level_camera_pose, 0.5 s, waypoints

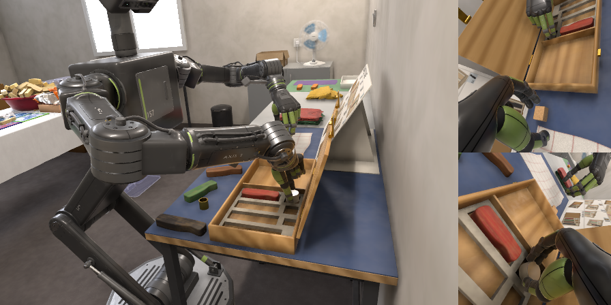R 119 407 706, 25 97 4, 12 -7 99, 25, tips 15 26 124, 23 64 125, 6 69 125, -10 43 56, -22 42 51. L 154 345 1007, 2 100 1, -33 0 94, 45, tips 15 -17 124, 24 -77 125, 6 -77 125, -10 -40 66, -21 -39 60. Base. Camera 446, -3 37 93, 100 9 0
R530602427525597504512493599025t500500500i500500500m500500500r500500500l500500500 L538586502502600501467500594045t500500500i500500500m500500500r500500500l500500500 B500500500

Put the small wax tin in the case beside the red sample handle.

R530603427525597504512493599010t501509498i500497499m500494498l501500500
